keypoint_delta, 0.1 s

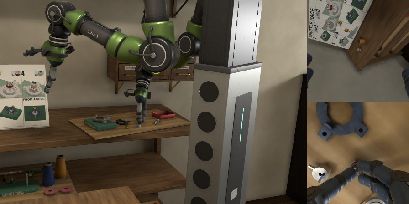R -39 477 1661, 0 100 0, 15 0 99, 2, tips 0 -11 145, 12 8 146, -12 7 146. L -387 202 1238, -61 64 46, 51 77 -39, 126, tips 0 75 145, 12 -74 147, -12 -74 147. Base. Camera 512, 1 23 97, 100 -5 0

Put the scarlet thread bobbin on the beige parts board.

R500497500498499489501499510t500495500i500508500m500509500 L500500500500500500500500500i500500500m500500500 B500500500
